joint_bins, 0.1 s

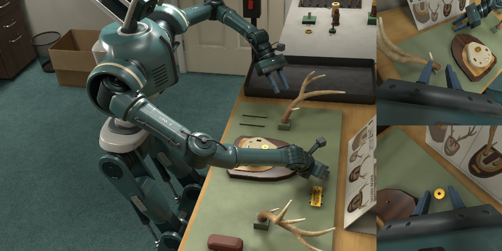R joints 65 16 -84 46 -72 37 -51, 653 -41 31, 35 61 -71, 87 -50 0, 44. L joints 60 73 -72 117 -101 41 -1, 482 225 169, 49 -49 -72, -70 -71 0, 33. Torso joints 425. Base. Camera 682 -1246 1118, -30 75 -60, 95 30 -10

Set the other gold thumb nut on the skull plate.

128 128 128 128 128 128 128 14 128 128 128 128 128 128 128 76 128 128 128 128
